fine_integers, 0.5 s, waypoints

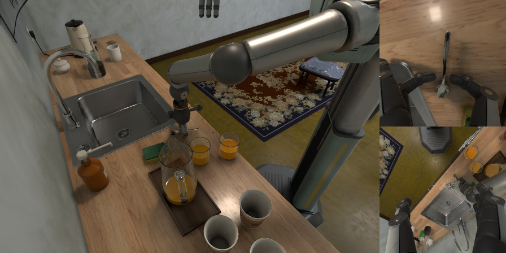R 480 79 495, 0 0 -100, 0 100 0, 126, tips 0 -75 145, 23 74 147, 0 74 147, -23 74 147. L 586 207 7, 4 -6 -100, -48 87 -7, 24, tips 0 22 129, 23 -102 130, 0 -20 130, -23 -102 129. Camera 350 888 716, 20 -70 -69, -97 -24 -5
47987,7924,49505,-8,-31400,21,12610,0,-7530,14510,2303,7362,14675,0,7362,14674,-2303,7362,14675,58565,20686,696,-7807,30175,-1035,2422,0,2184,12872,2303,-10231,12951,0,-2008,13050,-2303,-10224,12946

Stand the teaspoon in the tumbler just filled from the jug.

47955,7943,49514,-9,-31411,6,12610,0,-7528,14510,2303,7360,14675,0,7360,14675,-2303,7360,14675,55573,19525,297,-8070,30066,-1016,2392,0,2160,12870,2303,-10231,12970,0,-2060,13061,-2303,-10212,12997
